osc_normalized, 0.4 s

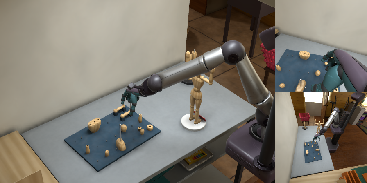R 553 406 227, 7 35 -93, 98 -20 0, 50, tips 15 2 124, 15 91 126, 7 43 74, -10 40 66, -21 39 60. Base. Camera -703 1328 1517, 62 -49 -61, -62 -79 0

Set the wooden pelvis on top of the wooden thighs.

[-0.073, 0.223, -0.540, 0.000, 0.000, 0.000, -0.05, 0.000, 0.000, 0.000, 0.000, 0.000, 0.000, 0.000, 0.000, 0.000, 0.000, 0.000, 0.000, 0.000, 0.000, 0.000, 0.000, 0.000, 0.000]
